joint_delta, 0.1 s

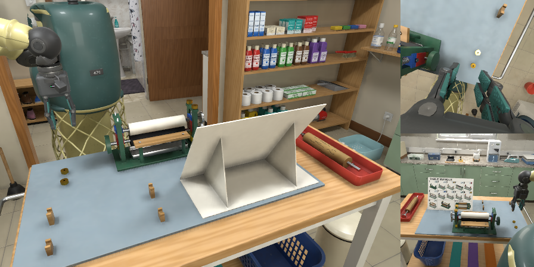R joints 137 55 45 125 -71 -74 73, 589 -267 1073, 0 0 -100, -28 -96 0, 45. Torso joints 664. Base. Camera 1475 -446 1439, -68 57 -46, 64 77 0

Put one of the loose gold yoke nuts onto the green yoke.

R471530466510444520488500 T501 B500500500
